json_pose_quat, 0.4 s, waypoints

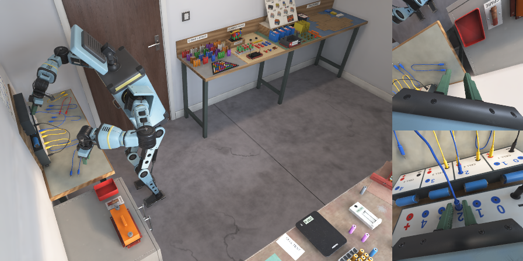R 600 -224 246, 56 0 -83, -1 100 0, 23. L 417 377 233, 20 -16 -97, 61 79 0, 30. Base. Camera 435 1616 1432, -37 -63 -68, -85 52 -2
{"right": {"position": [0.600, -0.224, 0.246], "rotation": [0.292, -0.004, 0.956, -0.001], "gripper": 0.023}, "left": {"position": [0.417, 0.377, 0.233], "rotation": [0.124, 0.319, 0.939, -0.044], "gripper": 0.030}, "base": [0.000, 0.000, 0.000]}

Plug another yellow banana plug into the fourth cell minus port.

{"right": {"position": [0.559, -0.281, 0.253], "rotation": [0.292, 0.153, 0.943, -0.051], "gripper": 0.030}}
